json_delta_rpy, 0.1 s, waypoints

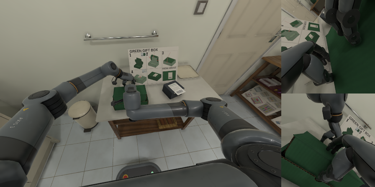R 542 5 109, 30 0 -95, 95 -1 30, 67, tips 17 7 124, 28 90 125, 6 91 125, -13 40 66. L 687 2 66, 17 1 -98, -19 98 -3, 34, tips 17 -21 124, 26 -72 125, 6 -72 125, -13 -40 67. Base. Head -8 48. Camera 128 -11 579, 66 -9 -74, -14 -99 0

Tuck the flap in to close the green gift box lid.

{"right": {"position": {"x": -9.1, "y": -0.2, "z": -6.6}, "rotation": {"roll": -0.1, "pitch": 4.2, "yaw": 0.0}, "grip": 0.68, "thumb": {"thumb_x": 0.4, "thumb_y": 1.5, "thumb_z": 0.7}, "index": {"index_x": 0.0, "index_y": 0.1, "index_z": 0.1}, "middle": {"middle_x": 0.0, "middle_y": -0.9, "middle_z": 0.0}, "ring": {"ring_x": -0.1, "ring_y": 0.0, "ring_z": 0.1}}, "left": {"position": {"x": -0.7, "y": -0.2, "z": -1.1}, "rotation": {"roll": -0.4, "pitch": 0.1, "yaw": 0.7}, "thumb": {"thumb_x": 1.8, "thumb_y": 0.7, "thumb_z": 0.3}, "index": {"index_x": -0.2, "index_y": 0.6, "index_z": 0.0}, "ring": {"ring_x": -0.2, "ring_y": 0.0, "ring_z": -0.5}}}
